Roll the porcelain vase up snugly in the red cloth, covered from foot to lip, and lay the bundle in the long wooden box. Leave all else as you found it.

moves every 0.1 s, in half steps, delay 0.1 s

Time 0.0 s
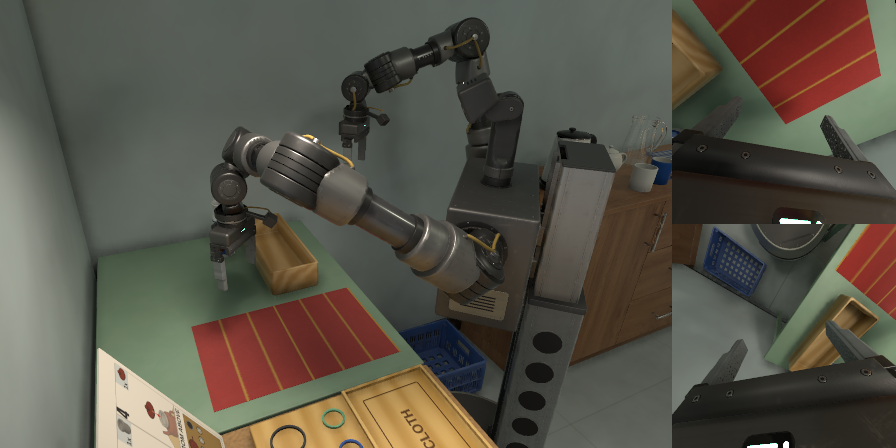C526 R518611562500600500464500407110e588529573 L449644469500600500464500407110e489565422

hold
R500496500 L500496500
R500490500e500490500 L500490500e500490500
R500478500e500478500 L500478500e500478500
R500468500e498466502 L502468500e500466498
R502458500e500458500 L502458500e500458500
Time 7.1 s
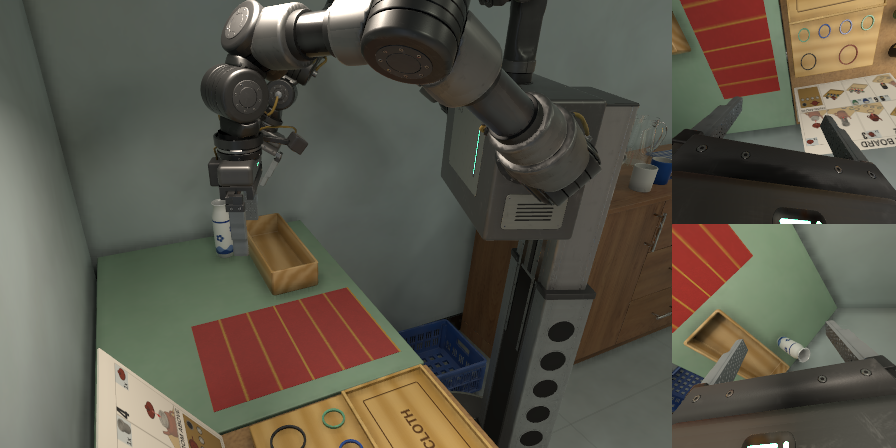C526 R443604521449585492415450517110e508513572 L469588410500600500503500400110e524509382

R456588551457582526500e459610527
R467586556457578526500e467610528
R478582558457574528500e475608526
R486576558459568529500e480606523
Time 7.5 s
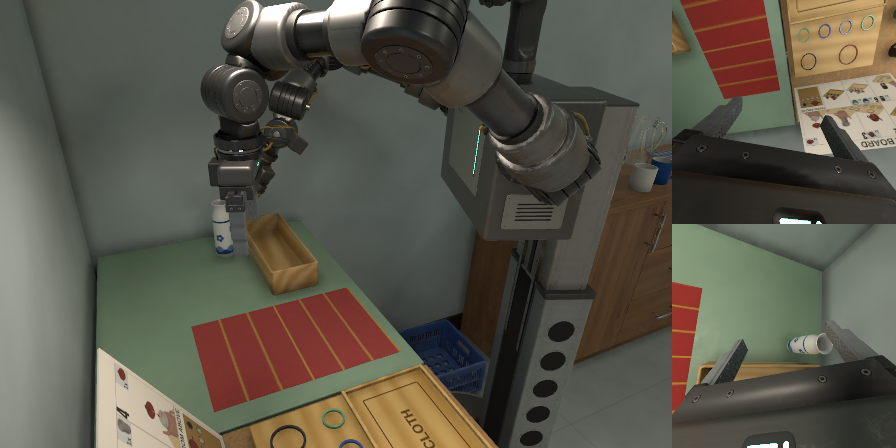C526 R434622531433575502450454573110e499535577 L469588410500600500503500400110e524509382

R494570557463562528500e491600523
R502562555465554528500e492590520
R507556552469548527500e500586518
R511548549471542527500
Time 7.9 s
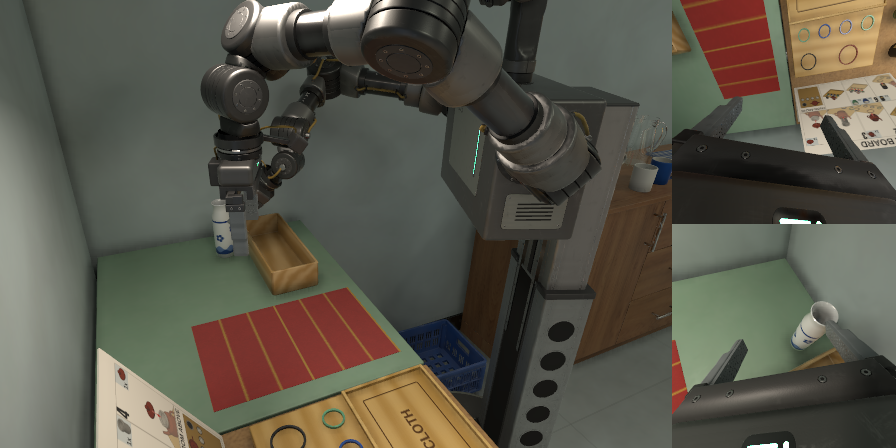C526 R432636542424563515495471596110e497555582 L469588410500600500503500400110e524509382

R513542542475536524500
R512534536480528521500
R513528530483522518500
R511520524487518515500
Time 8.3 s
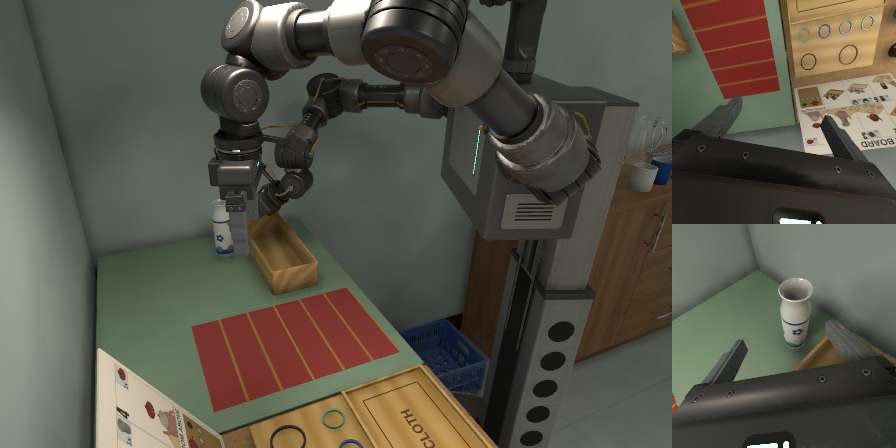C526 R434645551419554525523491597110e498568585 L469588410500600500503500400110e524509382

R508514517490512512500
R504508509495506507500
R503504505
R502502502500502500500
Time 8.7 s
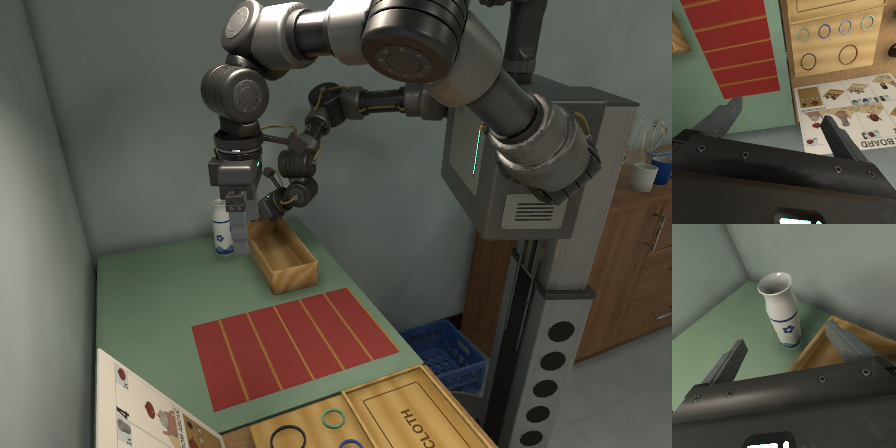C526 R436648555417548528532500595110e499574587 L469588410500600500503500400110e524509382

hold
hold
hold
R479512507500500500492
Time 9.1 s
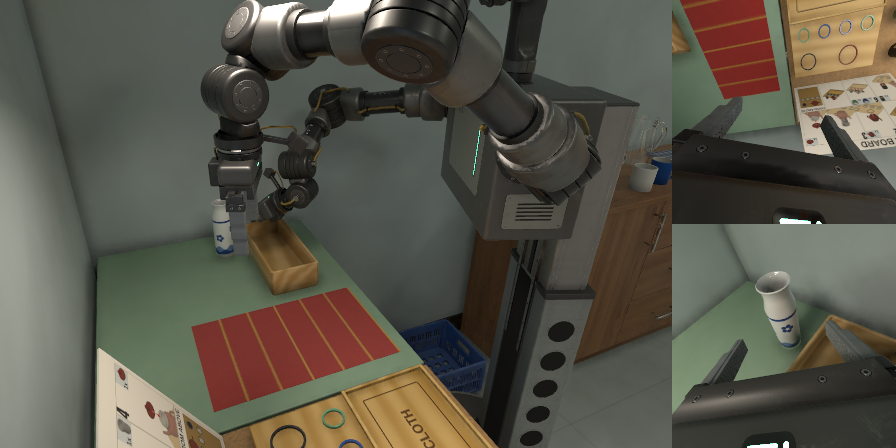C526 R436649555418549529533500594110e499575587 L469588410500600500503500400110e524509382

R458524513500500500481
R440532517
R436536518500498500484
R438532518e495506487
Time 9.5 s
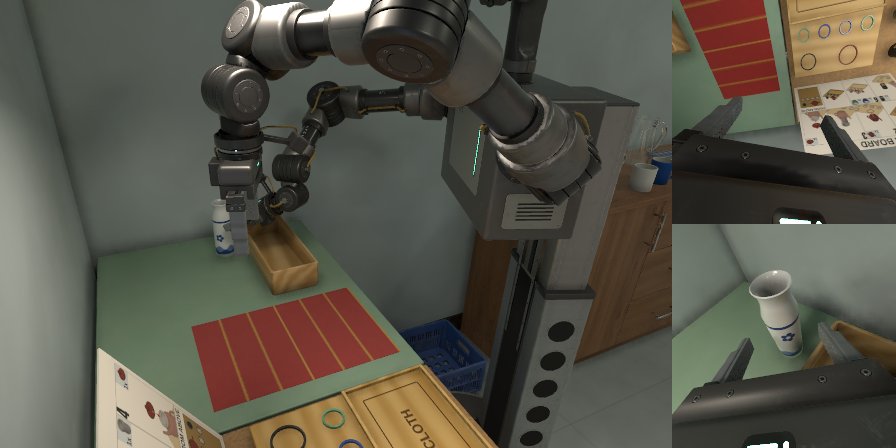C526 R428654558418548530534500594085e498573585 L469588410500600500503500400110e524509382

R448528515500498500493e502522498
R456526514e504530501
R462522512e504528501
R475514507e505520503
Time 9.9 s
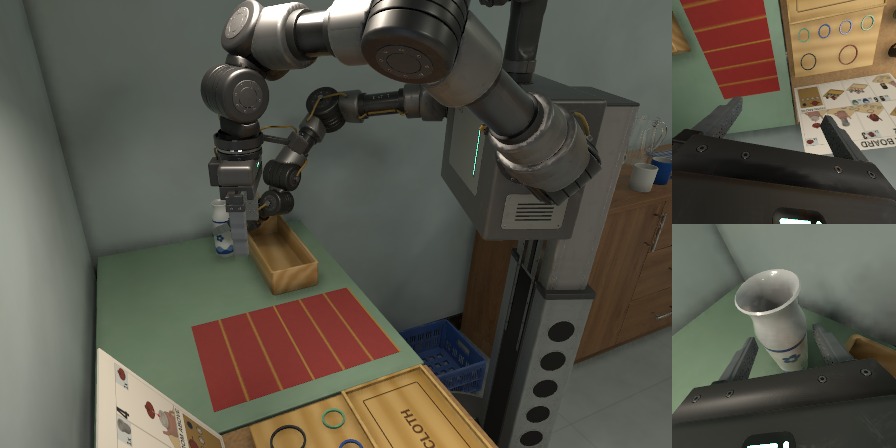C526 R417660561418548529533500594077e498577583 L469588410500600500503500400110e524509382

Re503508503 L500500500
hold
R502498500500498500460
R500498500500500500460
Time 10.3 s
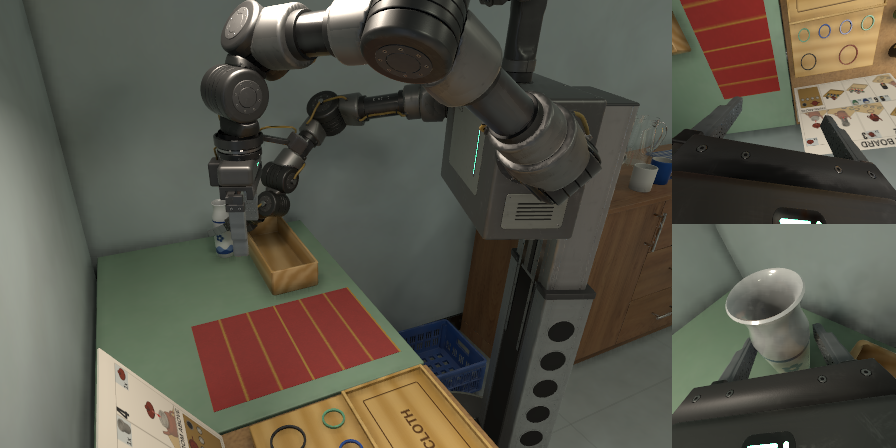C526 R415661561417548529533500594077e498579583 L469588410500600500503500400110e524509382

R500500500500500500460
R500500500500500500460
R500500500500500500460
R500500500500500500490
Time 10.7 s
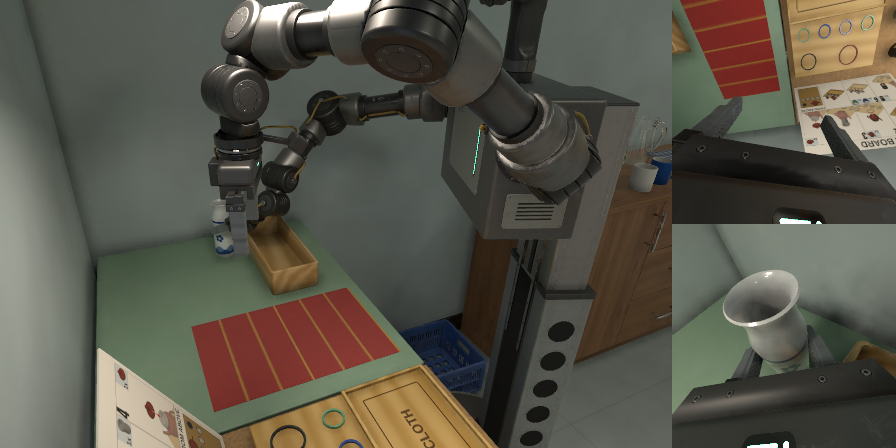C526 R415661562417548529533500594054e498579583 L469588410500600500503500400110e524509382

R500500500500500500490
R500500500500500500490
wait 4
R504472499
R507440496
R508408498
R512398497e503442532
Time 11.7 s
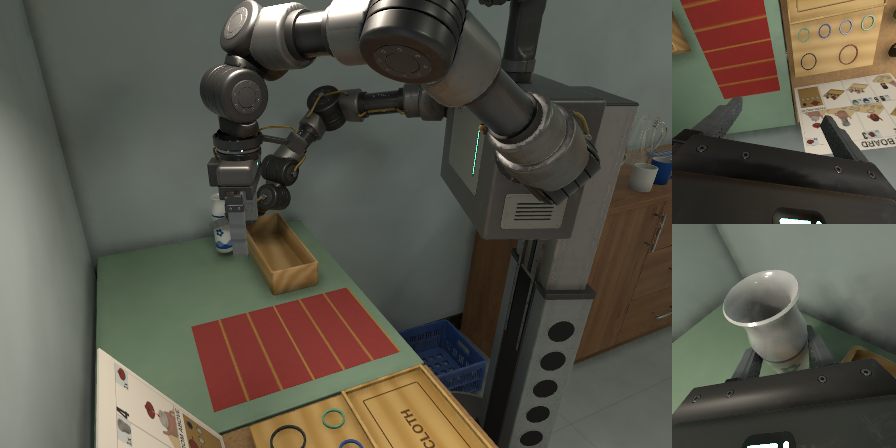C526 R416651561417549529533500595054e499574587 L469588410500600500503500400110e524509382

R510402498498500500500
R507420496
R504452499
R500480500
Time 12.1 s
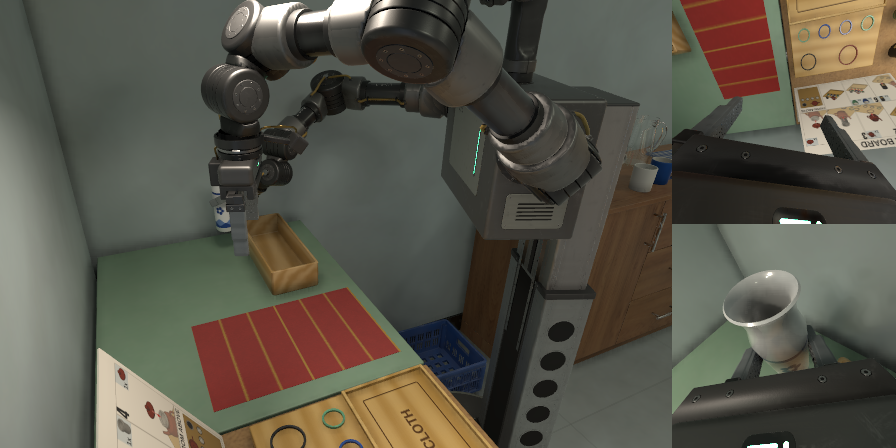C526 R418636561417549528532501595054e500566591 L469588410500600500503500400110e524509382

hold
hold
hold
B500500503
B500500513
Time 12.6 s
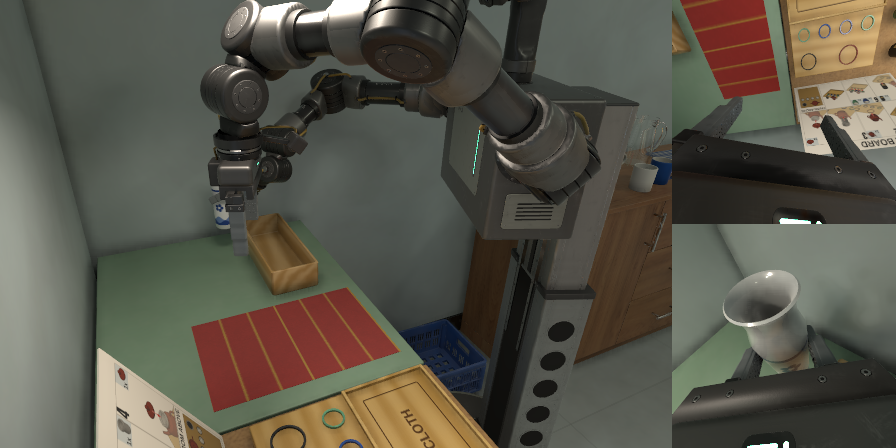C526 R418635561417549528533500595054e500565592 L469588410500600500503500400110e524509382

B500500527
R501496494 L503500495 B500500542
R500496492 B500500553
L503500493 B500500562
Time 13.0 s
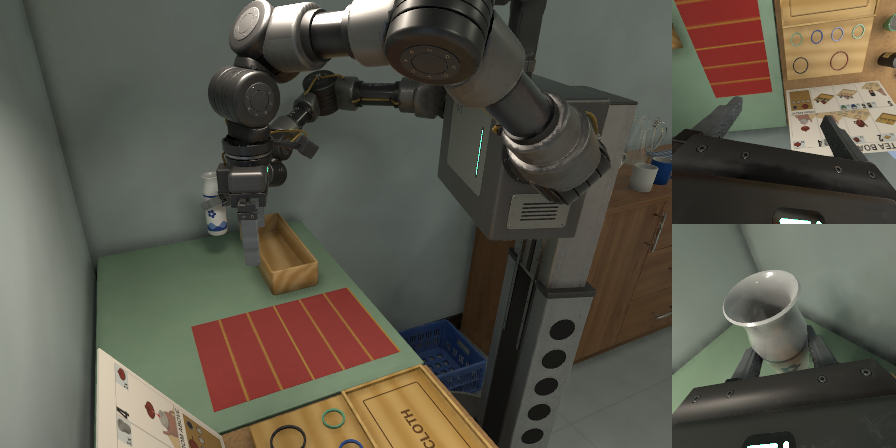C526 R413635547416549522525501597054e493565583 L475588401500600500510500401110e532509377

R501498496 L503500495 B500500568
B500500573
B500500573
B500500571
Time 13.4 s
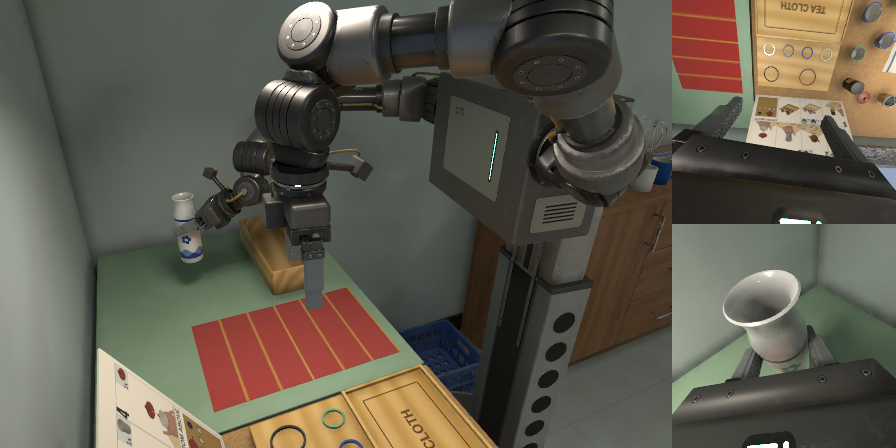C526 R405635506413549505506500600054e476565558 L496588375500600500530500405110e557509364

B500500566
B500500558
B500500547
L499498504 B500500535
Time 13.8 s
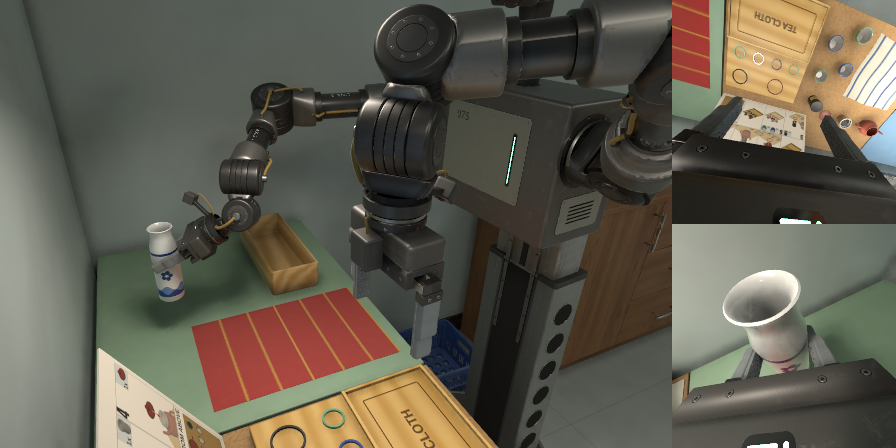C526 R406635465414549487485500599054e465565530 L521588355500600500549500413110e583509356

R499500506 L497498505 B500500522
hold
R497498507 L497500503
R499498504
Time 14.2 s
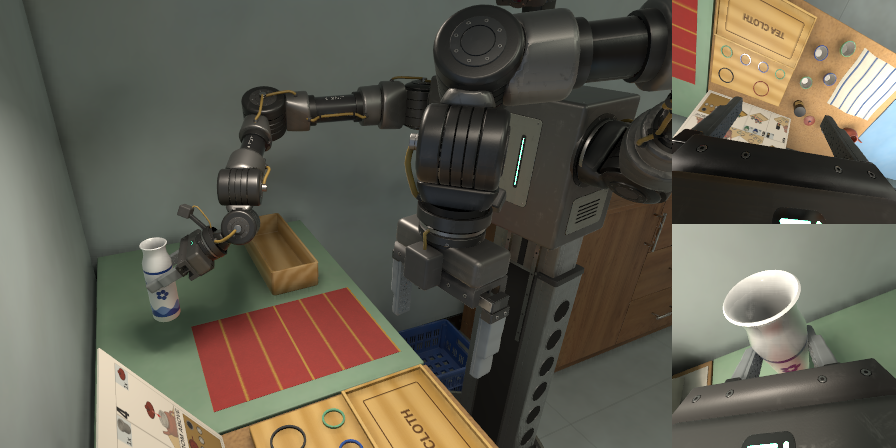C526 R409635450415549481478500598054e462565520 L531588349500600500555500417110e593509355

hold
hold
hold
hold
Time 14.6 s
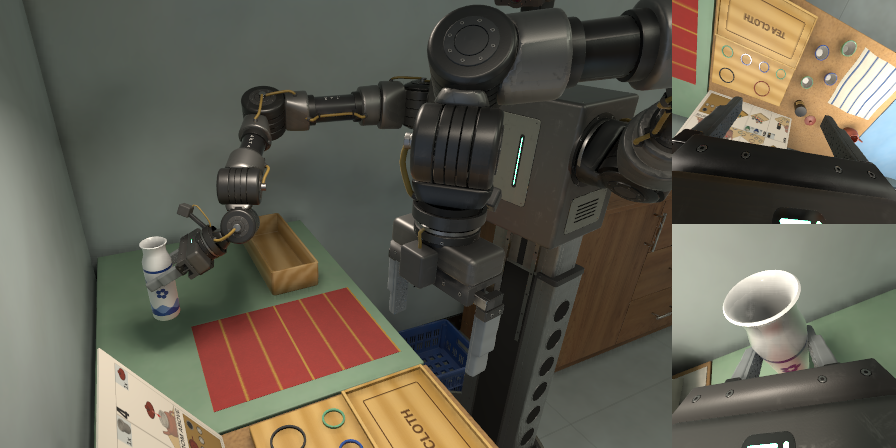C526 R408635451415549481478500598054e462565521 L531588350500600500555500416110e592509355

L500498502
hold
hold
hold
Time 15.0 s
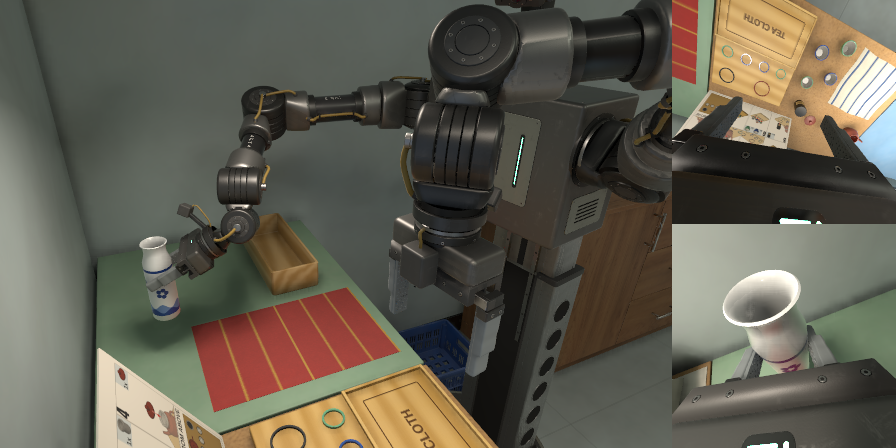C526 R408635451415549481478500598054e462565521 L530588350500600500555500416110e592509355

R522508506494508489500 L503516522500510500496
R541520511489516476500 L502532545500520500491
R553526517485522470500 L501544561500528500500
R553524517485522470500 L500544566500530500491
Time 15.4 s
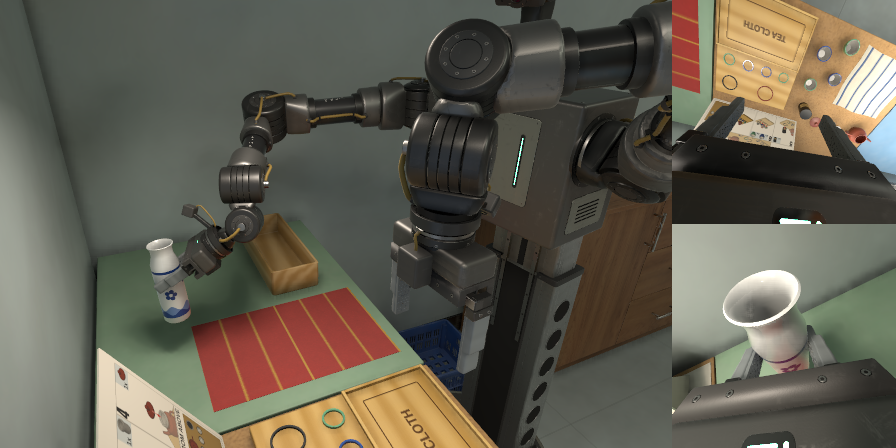C526 R415638453420558484487509599054e462569521 L531593357500600500545500411101e592511354

R554526515485522468500 L501548569500532500500
R556526514485522468500e501510496 L501548569500532500494
R556526514485524468500e500490490 L501550569500532500500
R556526514485524468500e500478490 L501550569502532502495
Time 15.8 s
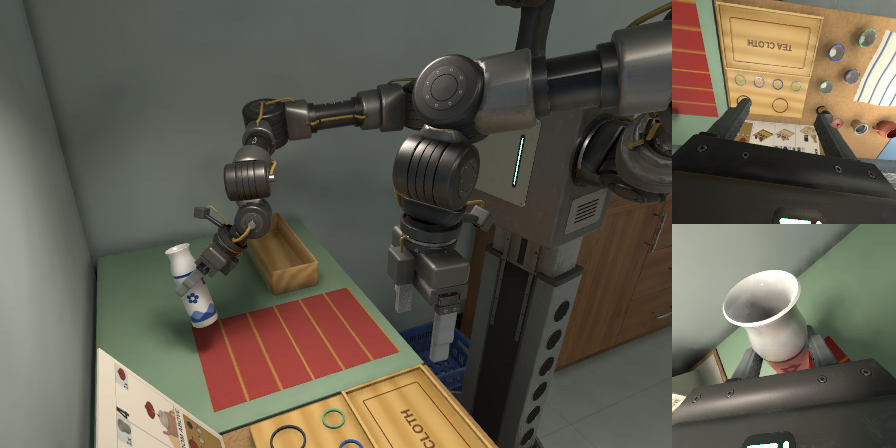C526 R424643456430571488503519598054e462572521 L531601369500600499527499404090e589513354

R556524512485522468500e499470494 L501550571502532502500
R556524512485522468500e496470501 L503548569502532500495
R556522512485522468500e499482506 L503548569500532500500
R554522513485522467500 L501548569500532500494
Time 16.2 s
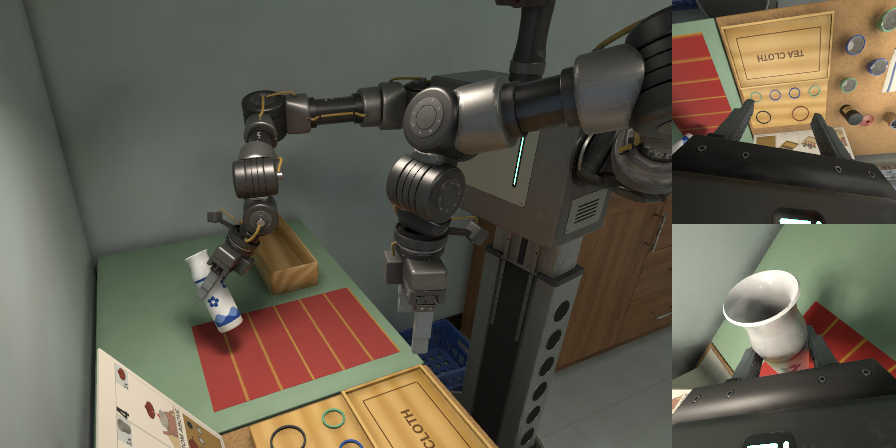C526 R435648458445583490523527594054e462567520 L531611383500600500505500400080e582517355

R554522511485522467500 L501550571500532500500e452518525
R552522511485522468500 L501548571500532500495
R556524512485520468500 L501548569500532500500
R560524513485520468500 L501548569502532500495
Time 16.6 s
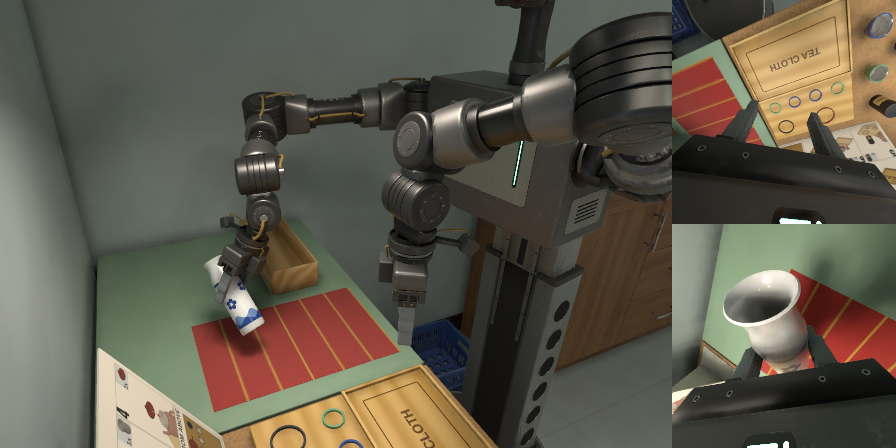C526 R446653460462592487543529585054e462568524 L531621397500600499483500401069e572521360

R564524511485520468500 L501550569502532500500
R562522511485522468500 L503550569500532502495
R560522512485522468500 L501550569500532502500
R557522510485522468500 L500548567500530500494e447530546
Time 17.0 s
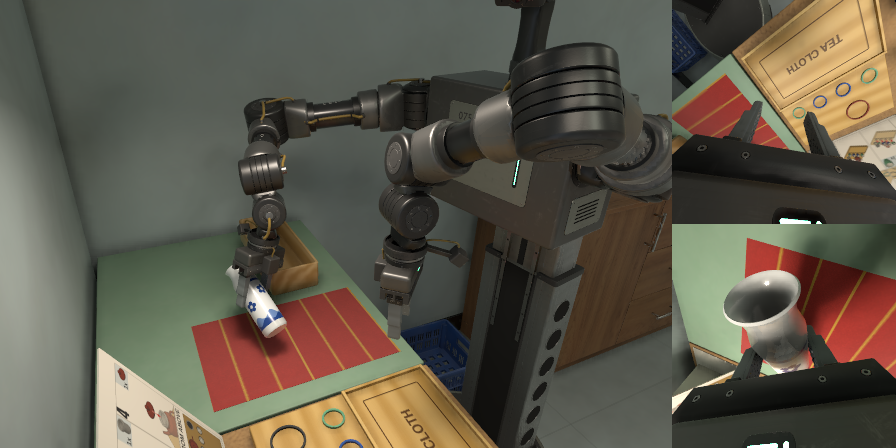C526 R458658463480596482561527575054e462573532 L531631411500600500461500408059e561527367

R555522510485522468500 L500548567500530500500e448530552
R553520509483520469500 L501548569500532500495
R549520508483520469500 L503548569500532500500
R549522508485520470500 L503548569500532500495
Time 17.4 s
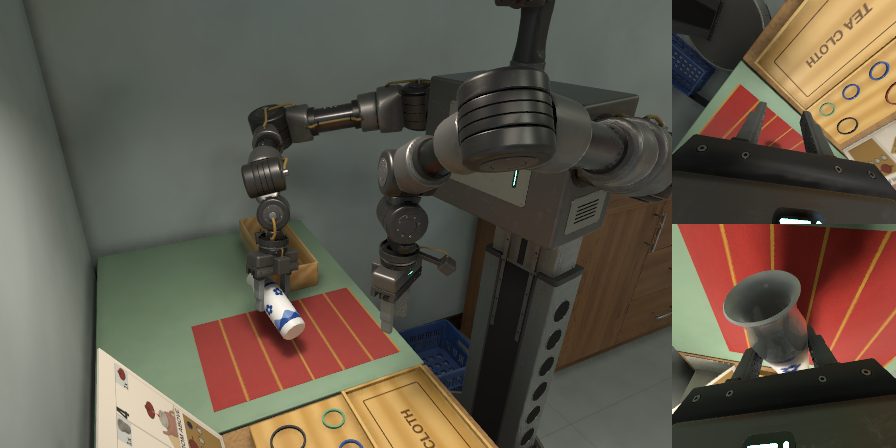C526 R469663465498596473576519562054e463579540 L531641424500600500442500418048e550534377

R555530508485520470500e514534544 L501550569500532502500
R564540511486520472500e516536544 L500548567500532502494
R566550512486520472500e520546547 L500548567500530500500
R564554513486518474500 L503550569500532500495
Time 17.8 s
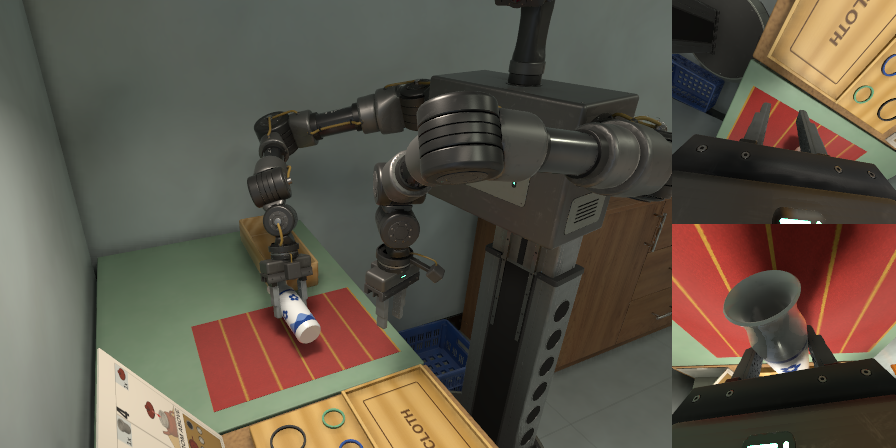C526 R480670466512592463587508549054e465586549 L531651438500600500425500433037e542543389

R545546511489512480500 L501548569500532500500e472562551
R526534507493508487500 L500548567502532500496e478576542
R511528502e506512509 L501544561502528502500e485586534
R504524499e506516501 L503538551500524502500e490582529
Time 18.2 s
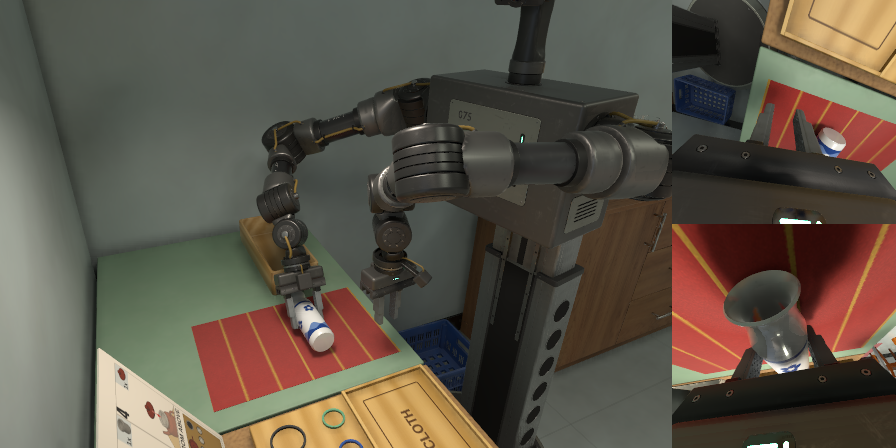C526 R488678468520588456591500541054e469594556 L531661452501600500413501451028e536555401

R502514500 L503522532e496556519
L501508514500506500500e498524511
Le499500504
hold
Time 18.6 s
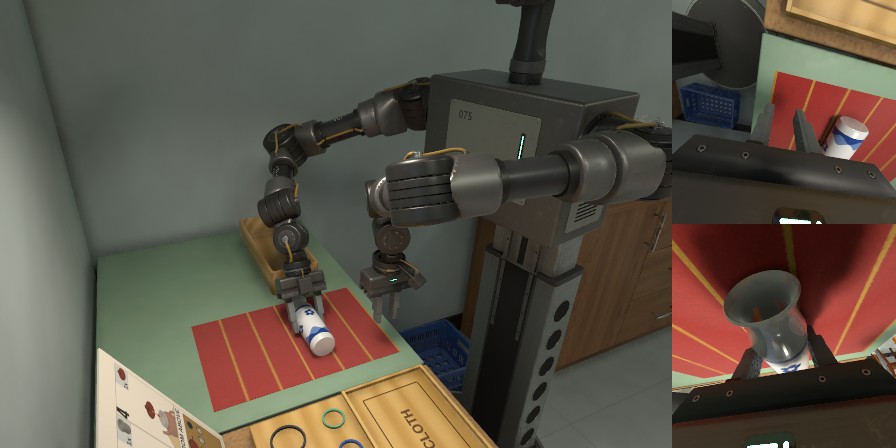C526 R489681468520587456591500541054e470596556 L532665458500600500409500459028e535566405

R500502500
hold
R500500500
hold
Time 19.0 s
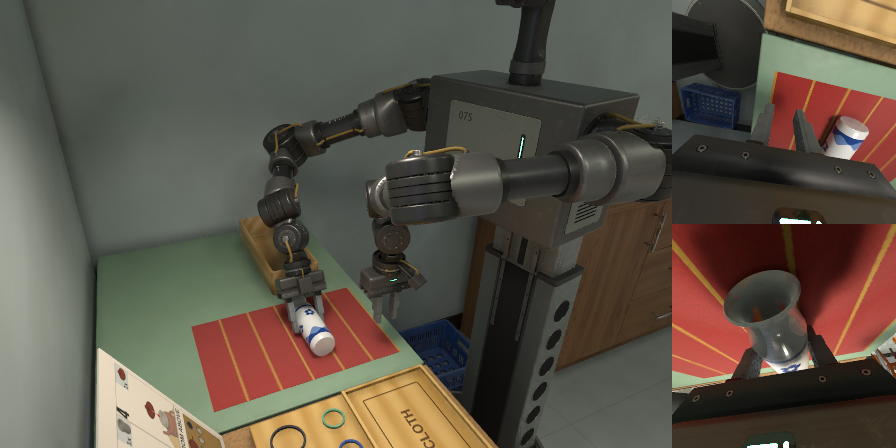C526 R489680468520588456591500541054e470596556 L532665458500600500409500459028e535566405

hold
L500500500
hold
R500500500500500500522
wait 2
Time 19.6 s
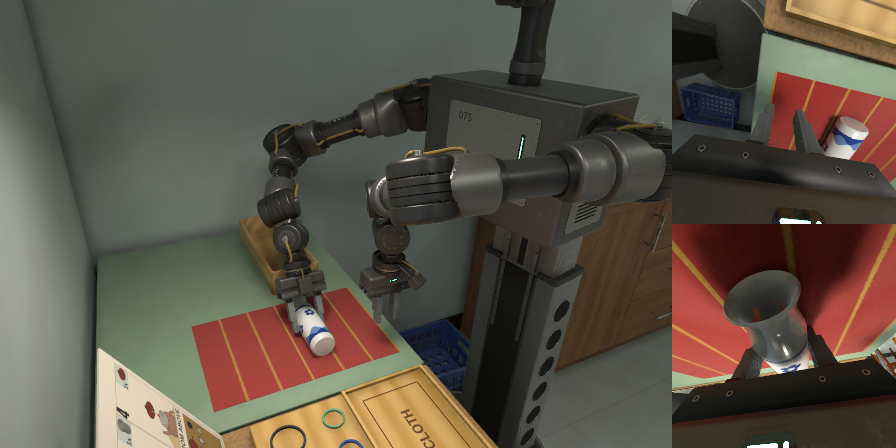C526 R489681468520587456591500541054e470596556 L532665458500600500409500459028e535566405

hold
hold
hold
R500494502 L500502500
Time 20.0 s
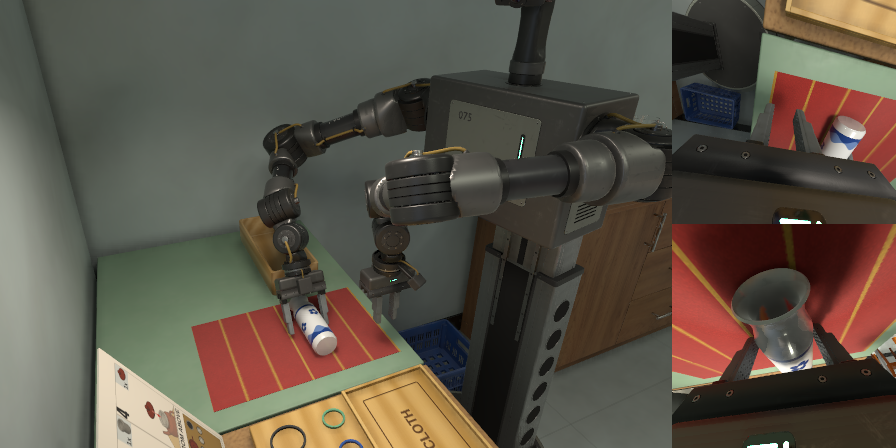C526 R488681468520587456591500541076e470596556 L532665458500600500409500459028e535566405

R495472513507500503500 L500508500
R491448524514500507500 L500516498
R492426541523500509497 L500522498
R504426554527500511500 L502528498e503536497
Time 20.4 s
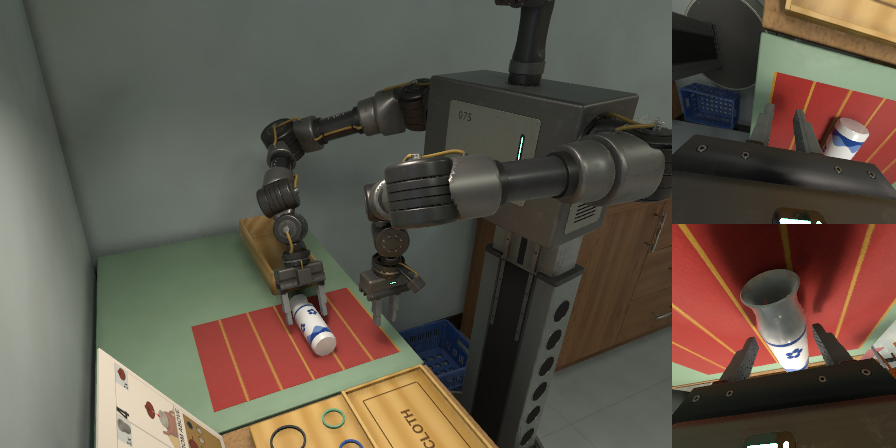C526 R487674471517590461591500541076e469593556 L531667457500600500409500459028e535567405

R528452574532500514484 L502532498
R552486589536500515472 L500536498
R568508596536500515500e489486457 L500534498
R570518595534500515488e485482440 L500532498e506536499
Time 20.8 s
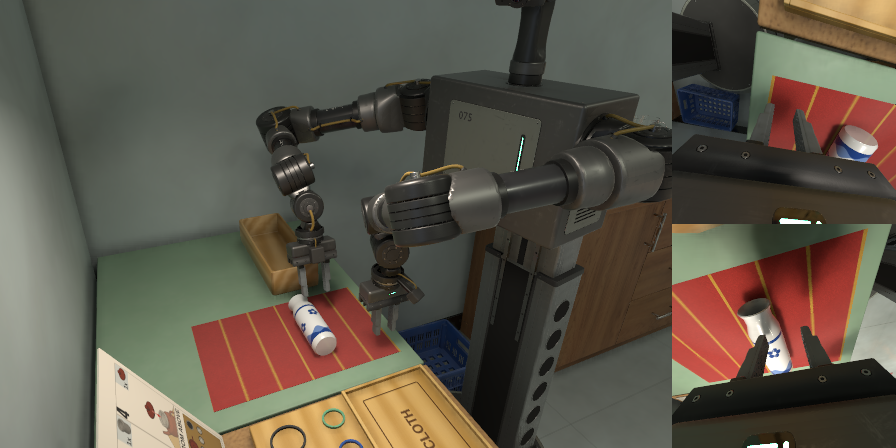C526 R494666486508598481591500540045e466584555 L531674457500600500409500459028e535574404

R565528582529500512500e485482423 L500528498e506534499
R555536566524500509497e490492418 L500526498e504528501
R540548544515500505500e496506435 L500522498e506526501
R531556528507500503497e503526465 L500522500e508528498
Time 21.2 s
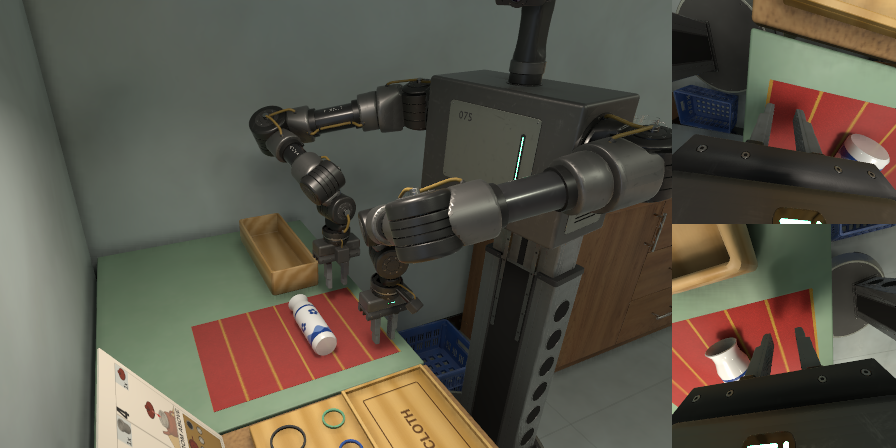C526 R506672501501600499592500540031e463581542 L531679457500600500409500459028e536580404

R522558518e508540490 L500520500e506524499
R519550512 L500514502
R511530506 L500508500
hold
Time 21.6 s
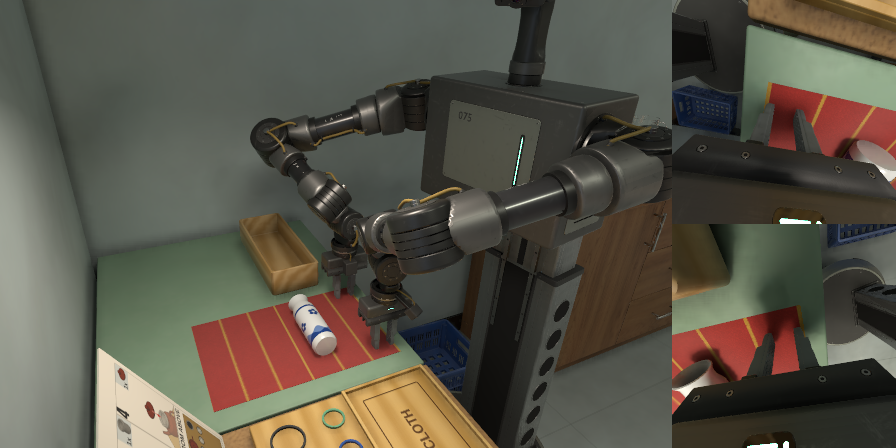C526 R510683504500600500592500540028e465588538 L531683457500600500409500459028e537584404

hold
hold
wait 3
R500504500
R500504500500500500493 L502504500498500500493
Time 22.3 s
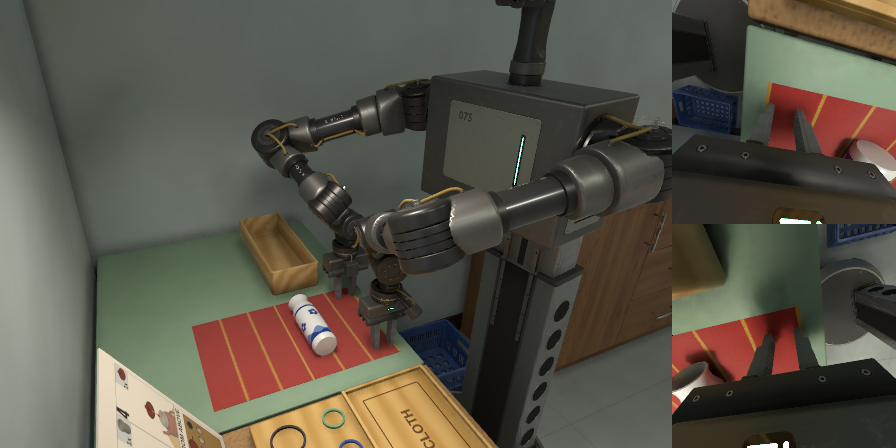C526 R510683504500600500592500540028e465589538 L531683457500600500409500459028e537584404

R498504498 L500504498
R493504497500500500490 L495504497500500500490
R491502496500500500493 L491504496500500500492
R489504496500500500491 L490504494500500500491
